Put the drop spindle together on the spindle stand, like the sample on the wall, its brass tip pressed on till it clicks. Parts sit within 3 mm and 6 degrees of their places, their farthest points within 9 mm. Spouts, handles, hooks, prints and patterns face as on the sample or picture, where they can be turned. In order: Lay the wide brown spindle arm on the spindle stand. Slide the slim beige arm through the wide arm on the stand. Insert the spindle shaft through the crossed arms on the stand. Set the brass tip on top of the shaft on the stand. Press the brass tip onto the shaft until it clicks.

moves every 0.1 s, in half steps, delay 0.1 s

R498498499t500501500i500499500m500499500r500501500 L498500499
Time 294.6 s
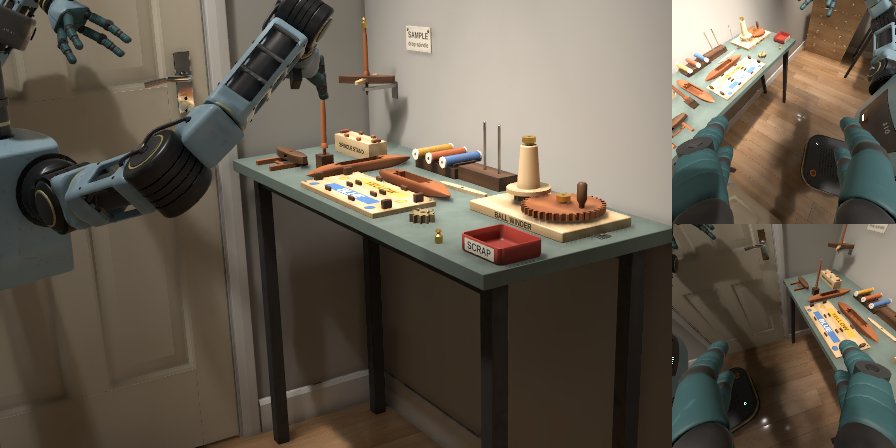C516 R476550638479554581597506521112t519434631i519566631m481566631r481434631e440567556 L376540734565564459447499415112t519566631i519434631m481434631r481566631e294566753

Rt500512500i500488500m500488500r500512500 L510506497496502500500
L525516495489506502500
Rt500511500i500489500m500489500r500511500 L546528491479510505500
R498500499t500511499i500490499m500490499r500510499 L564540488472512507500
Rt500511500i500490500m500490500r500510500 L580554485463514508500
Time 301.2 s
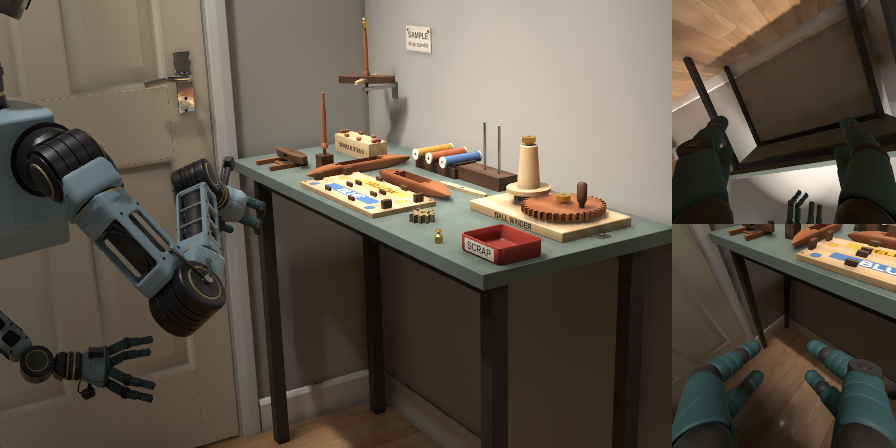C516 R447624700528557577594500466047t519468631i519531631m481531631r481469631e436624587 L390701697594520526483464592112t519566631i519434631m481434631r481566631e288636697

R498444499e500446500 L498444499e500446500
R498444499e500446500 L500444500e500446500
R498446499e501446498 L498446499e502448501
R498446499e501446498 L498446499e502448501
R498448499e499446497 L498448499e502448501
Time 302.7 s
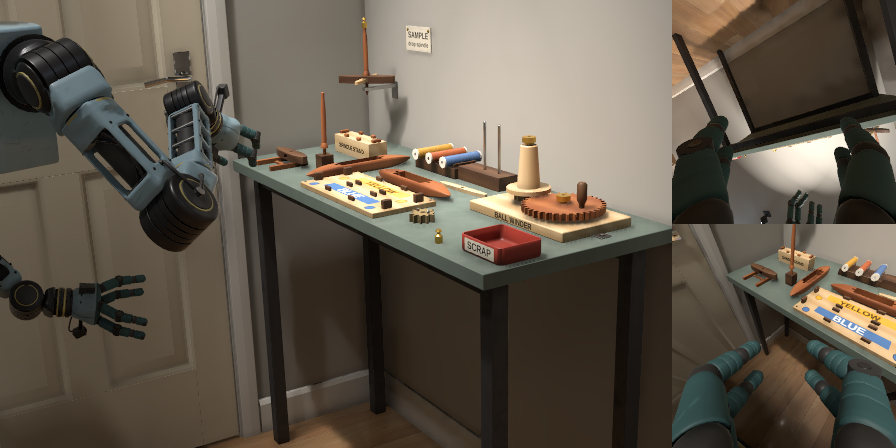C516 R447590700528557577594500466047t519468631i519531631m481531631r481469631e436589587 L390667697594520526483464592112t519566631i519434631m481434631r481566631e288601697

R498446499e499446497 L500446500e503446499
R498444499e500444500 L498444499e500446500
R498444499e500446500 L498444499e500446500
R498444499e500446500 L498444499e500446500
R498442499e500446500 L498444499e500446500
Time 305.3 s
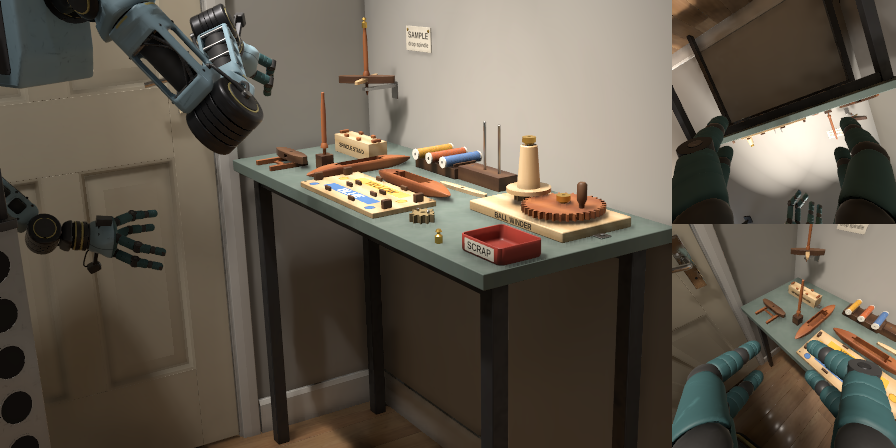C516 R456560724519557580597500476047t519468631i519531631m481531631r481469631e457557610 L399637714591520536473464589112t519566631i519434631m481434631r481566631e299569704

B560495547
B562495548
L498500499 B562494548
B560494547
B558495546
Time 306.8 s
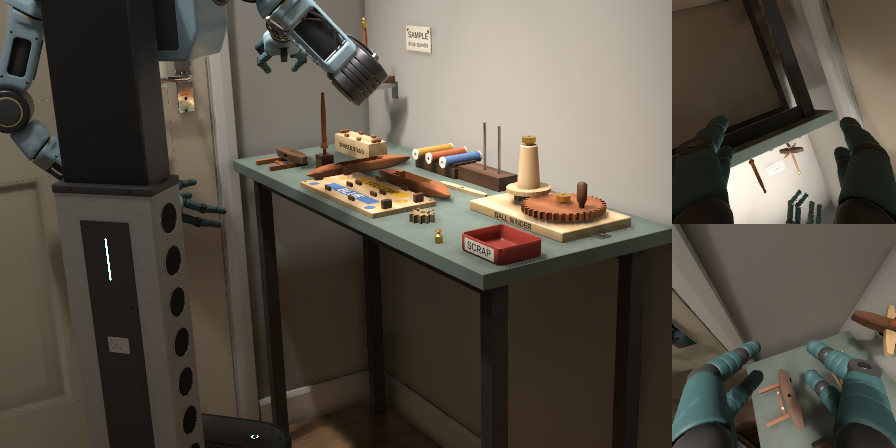C516 R463560811488557581599500514047t519468631i519531631m481531631r481469631e506557706 L414637781571521568441464572112t519566631i519434631m481434631r481566631e325569733

hold
L501500503
hold
hold
R497498497
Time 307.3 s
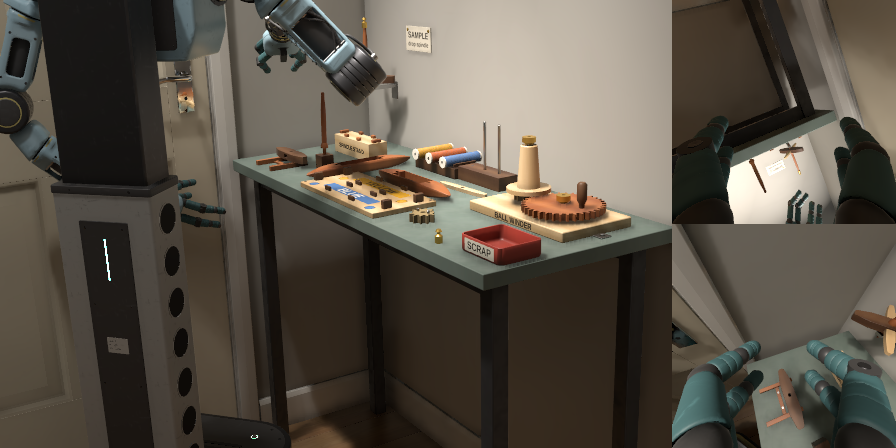C516 R463560811488557581599500514047t519468631i519531631m481531631r481469631e506557706 L414637781571521567441464573112t519566631i519434631m481434631r481566631e325569733

hold
hold
hold
R500512500500496500500
R501528503498492499500
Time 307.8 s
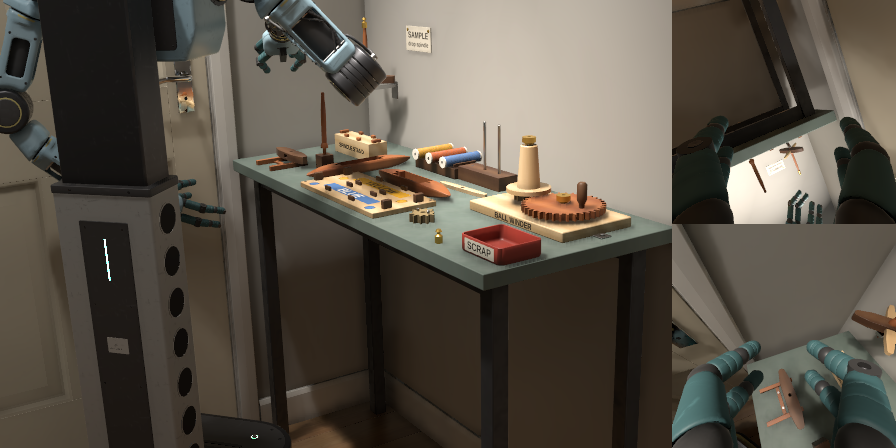C516 R463560811488557581599500514047t519468631i519531631m481531631r481469631e506557706 L414637781571520568441464572112t519566631i519434631m481434631r481566631e325569733

R497546508496488499500
R491560512496486499500
R491572512496488499500
R495584509496490499500
R504600506496492499500
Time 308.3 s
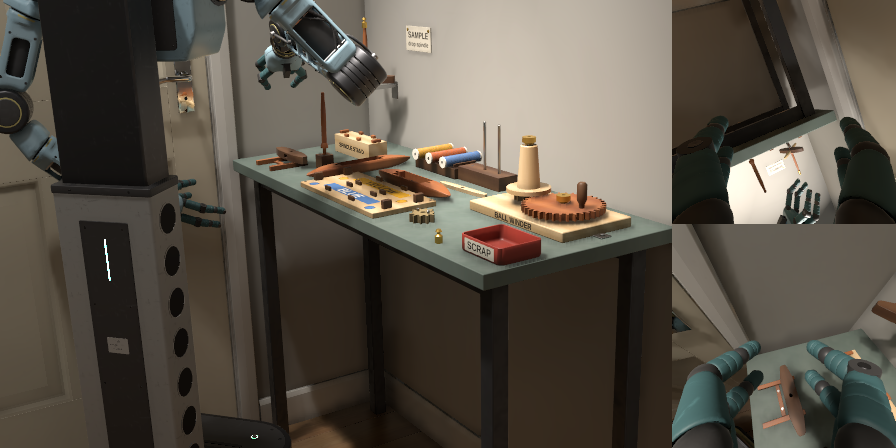C516 R462572813482560578597500523047t519468631i519531631m481531631r481469631e506557704 L414637781571520568441464572112t519566631i519434631m481434631r481566631e325569733

R514614503496494499500
R520622499498494499500
R520618499498496499500
R514602497498496499500
R508576496
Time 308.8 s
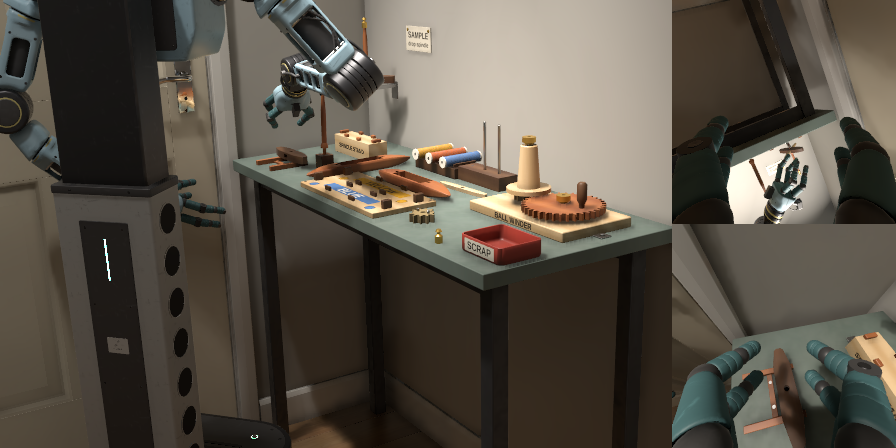C516 R465596814479561576596500527047t519468631i519531631m481531631r481469631e505558701 L414637781571520568441464572112t519566631i519434631m481434631r481566631e325569733

R501546496
hold
R499506497
hold
hold
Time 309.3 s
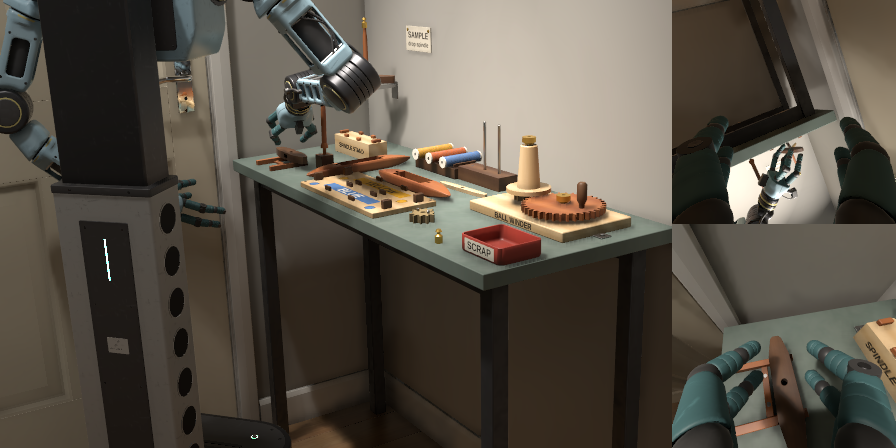C516 R465604814478562576596500528047t519468631i519531631m481531631r481469631e503560701 L414637781571520568441464572112t519566631i519434631m481434631r481566631e325569733

hold
R500506500
R500516500
R498532499
R499542497
R499540497
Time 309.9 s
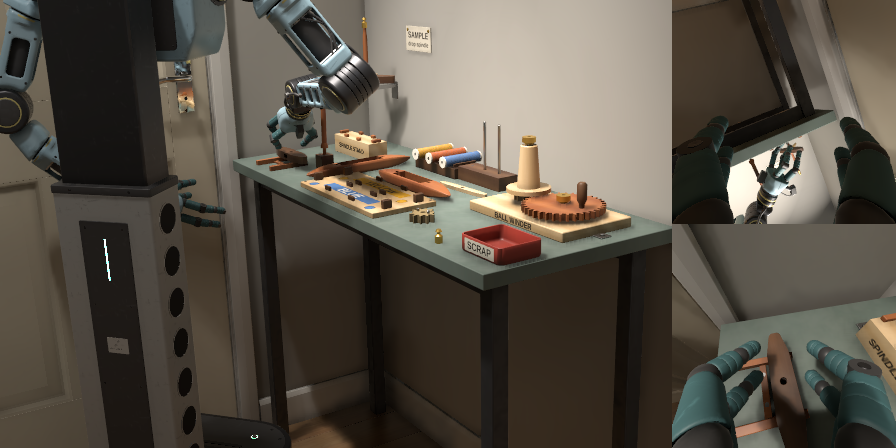C516 R466608814478562576596500528047t519468631i519531631m481531631r481469631e503560701 L414637781571520568441464572112t519566631i519434631m481434631r481566631e325569733

R499532497
R499518497
hold
hold
hold
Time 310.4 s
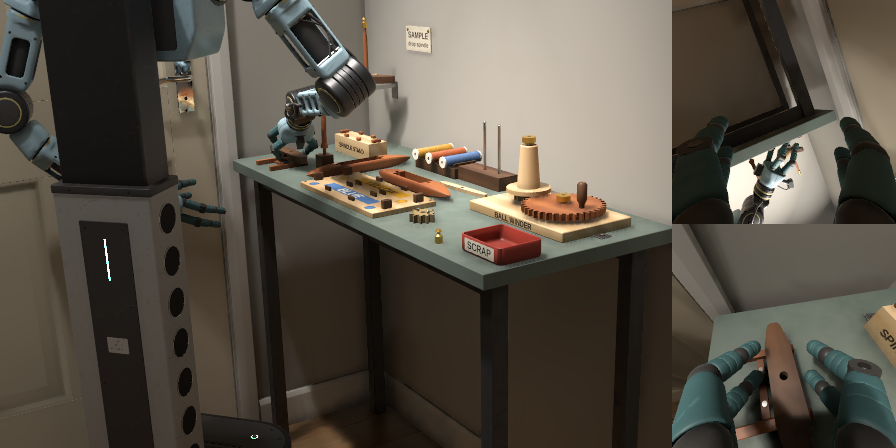C516 R466613814478562576596500528047t519468631i519531631m481531631r481469631e501561702 L414637781571520568441464572112t519566631i519434631m481434631r481566631e325569733

Rt500506500i500494500m500494500r500506500
Rt500504499i500494499m500494499r500506499
Rt500516496i500476493m500476493r500524493
Rt500505500i500495500m500495500r500505500
Rt500503501i500497501m500497501r500503501
Rt500502500i500496500m500492499r500508499
